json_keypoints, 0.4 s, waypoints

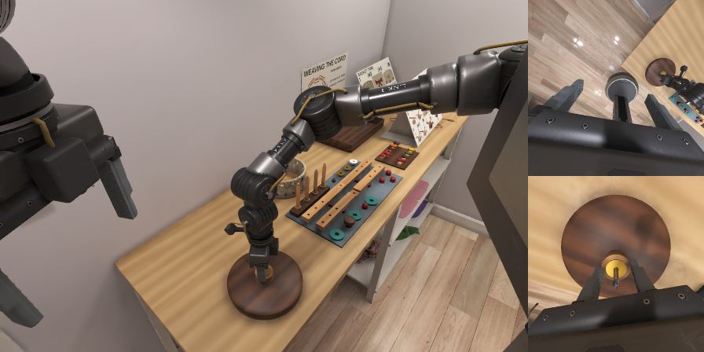R 544 -122 872, -1 0 -100, 16 -99 0, 49. L 588 236 1352, 0 0 -100, 0 -100 0, 110. Camera 367 357 1552, 25 -78 -58, -96 -28 -5
{"right": {"points": [544.5, -122.5, 992.3, 538.3, -88.3, 872.4, 549.0, -156.6, 872.3]}, "left": {"points": [587.6, 236.0, 1471.6, 587.5, 171.0, 1351.6, 587.5, 301.0, 1351.6]}}

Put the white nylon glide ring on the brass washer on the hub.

{"right": {"points": [543.1, -126.4, 1047.5, 536.9, -92.2, 927.5, 547.6, -160.5, 927.4]}, "left": {"points": [587.8, 235.3, 1471.7, 587.7, 170.3, 1351.7, 587.9, 300.3, 1351.7]}}
